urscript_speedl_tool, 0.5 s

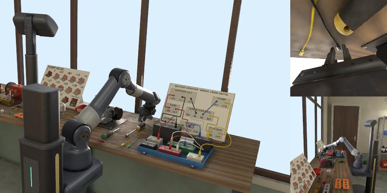R 23 656 1814, -29 82 50, -87 0 -49, 25. Base. Camera 674, 2 26 96, 100 -7 0

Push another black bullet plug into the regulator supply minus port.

speedl(in_tool([0.006, 0.001, 0.010, 0.00, 0.00, 0.00]), a=5)
rq_move(255)
set_base([0.000, 0.000, 0.000])
